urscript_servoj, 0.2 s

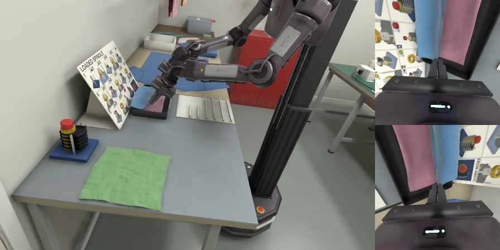R joints 25 14 -41 68 -7 -52 -41, 624 -105 74, 54 0 -84, 84 0 54, 2. L joints 24 14 -39 68 -8 -51 -43, 625 114 74, 54 -1 -84, -84 0 -54, 2. Torso joints 900. Base. Camera 489 1097 606, -4 -84 -55, -99 -3 12
servoj([0.4284, 0.2394, -0.7205, 1.1787, -0.1278, -0.9060, -0.7161]) # right
rq_move(250) # right
servoj([0.4135, 0.2437, -0.6801, 1.1845, -0.1466, -0.8957, -0.7477]) # left
rq_move(250) # left
set_torso([0.900])
set_base([0.000, 0.000, 0.0000])

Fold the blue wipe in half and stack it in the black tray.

servoj([0.4032, 0.2549, -0.7497, 1.1877, -0.0916, -0.8806, -0.7126]) # right
rq_move(243) # right
servoj([0.3901, 0.2552, -0.7043, 1.1870, -0.1178, -0.8731, -0.7450]) # left
rq_move(255) # left
set_base([0.000, 0.000, -0.0001])
